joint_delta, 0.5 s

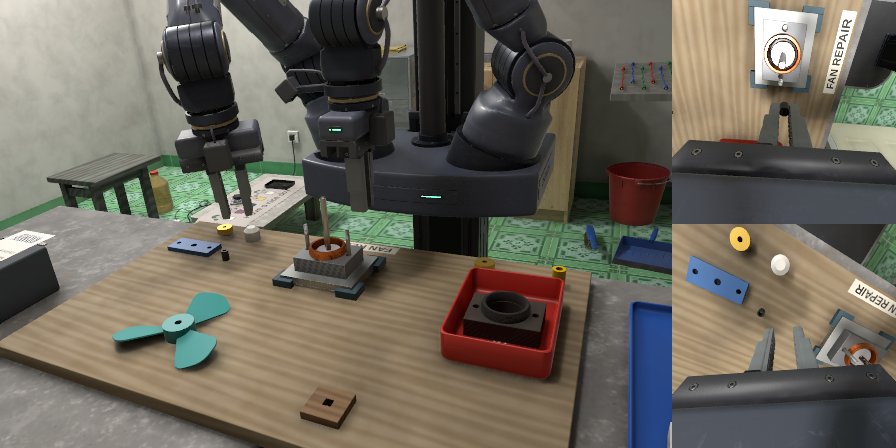R joints 2 38 18 96 -32 64 3, 462 -145 108, -11 0 -99, -51 86 6, 22. L joints -59 48 -52 97 19 57 96, 451 54 134, 0 1 -100, -100 0 0, 10. Torso joints 541. Base. Camera 1042 335 386, -80 -44 -40, -44 89 -9

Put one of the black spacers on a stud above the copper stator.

R558487482580426366418500 L500518513472510511516490 B500500500
